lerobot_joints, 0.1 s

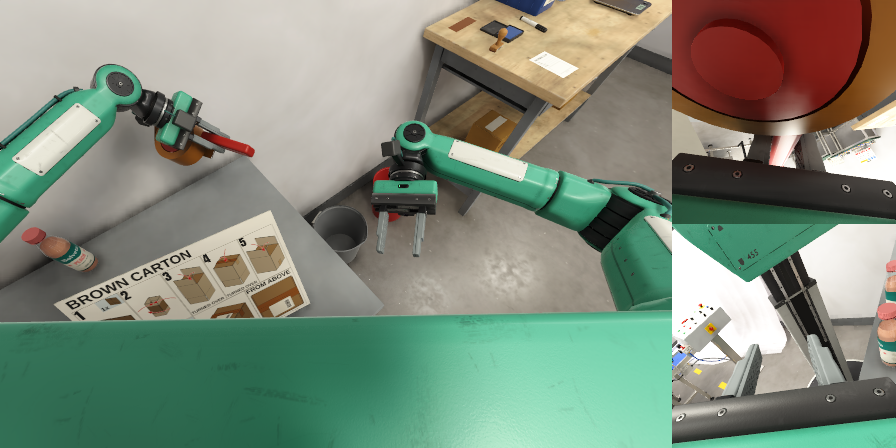R joints 56 37 -74 104 140 -105 -75, 337 -112 336, -96 20 -21, 26 92 -30, 50. L joints 52 53 -51 90 101 -72 83, 637 263 297, 10 -66 -75, 83 -36 43, 22. Torso joints 767. Base. Head -1 59. Camera 124 0 782, 51 -1 -86, -2 -100 0
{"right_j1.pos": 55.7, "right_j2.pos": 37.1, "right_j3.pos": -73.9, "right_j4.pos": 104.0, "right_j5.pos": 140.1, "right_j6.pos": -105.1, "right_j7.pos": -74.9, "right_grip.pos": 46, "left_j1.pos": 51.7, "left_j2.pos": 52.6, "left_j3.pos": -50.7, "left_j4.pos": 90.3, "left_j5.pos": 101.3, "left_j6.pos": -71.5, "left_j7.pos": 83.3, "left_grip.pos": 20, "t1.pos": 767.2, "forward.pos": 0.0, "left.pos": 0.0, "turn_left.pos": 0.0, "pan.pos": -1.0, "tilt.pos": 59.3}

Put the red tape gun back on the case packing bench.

{"right_j1.pos": 55.6, "right_j2.pos": 37.1, "right_j3.pos": -73.9, "right_j4.pos": 104.0, "right_j5.pos": 139.9, "right_j6.pos": -105.1, "right_j7.pos": -75.0, "right_grip.pos": 46, "left_j1.pos": 53.4, "left_j2.pos": 54.1, "left_j3.pos": -55.0, "left_j4.pos": 88.5, "left_j5.pos": 97.5, "left_j6.pos": -78.7, "left_j7.pos": 69.0, "left_grip.pos": 0, "t1.pos": 768.9, "forward.pos": -0.1, "left.pos": 0.0, "turn_left.pos": 0.0, "pan.pos": -1.0, "tilt.pos": 59.3}
